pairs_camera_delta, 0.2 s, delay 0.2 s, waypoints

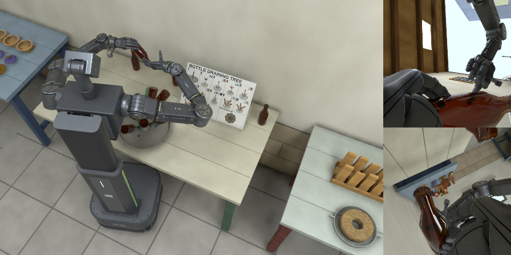R -215 -397 1890, -37 -84 40, -88 46 15, 80, tips 12 -7 104, 18 84 106, 4 86 106, -11 86 103, -23 83 88. L -312 -449 1914, 94 11 33, -31 -16 94, 44, tips 13 -11 105, 18 -67 105, 3 -66 105, -10 -63 102, -24 -62 92. Base. Camera 1727, -1 -54 -84

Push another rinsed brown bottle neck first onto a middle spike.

R: position x=+18 y=-10 z=-14 rotation rx=-6.4 ry=-4.2 rz=+9.6 grip=-1 thumb thumb_x=+0 thumb_y=+1 thumb_z=+0 index index_x=+0 index_y=+1 index_z=+0 middle middle_x=+0 middle_y=+0 middle_z=+0 ring ring_x=+0 ring_y=+0 ring_z=+0 little little_x=+0 little_y=+2 little_z=-1 | L: position x=-24 y=+90 z=-25 rotation rx=+1.9 ry=-0.7 rz=+21.7 grip=-14 thumb thumb_x=+1 thumb_y=-37 thumb_z=-11 index index_x=-1 index_y=+21 index_z=-5 middle middle_x=+1 middle_y=+11 middle_z=-3 ring ring_x=+0 ring_y=+5 ring_z=-1 little little_x=+0 little_y=+0 little_z=+0 | base forward=+0 left=+0 turn_left=+0.0
